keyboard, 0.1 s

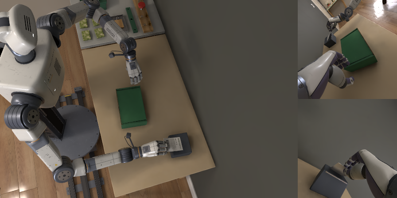R 195 1368 311, 85 50 17, 49 -86 10, 0, tips 15 43 124, 21 55 126, 4 55 125, -12 50 121, -27 52 109. L -1 1366 712, 0 100 0, -35 0 94, 40, tips 15 -19 124, 21 -75 125, 4 -74 126, -12 -75 122, -27 -77 109. Base. Camera 2268, 7 92 39, 100 -8 0

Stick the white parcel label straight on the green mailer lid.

R> a5 r12 s1
